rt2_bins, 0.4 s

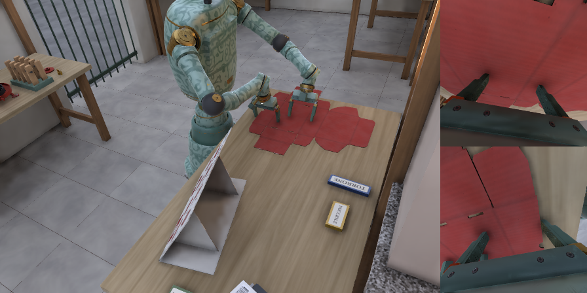R 391 -89 16, 5 15 -99, -100 7 -4, 110. L 541 -31 18, -1 -52 -86, 100 -1 0, 100. Base. Camera 925 -1324 978, -43 64 -64, 87 48 -10

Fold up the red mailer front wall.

0 126 132 135 135 100 146 0 128 128 128 128 128 128 23 128 128 128
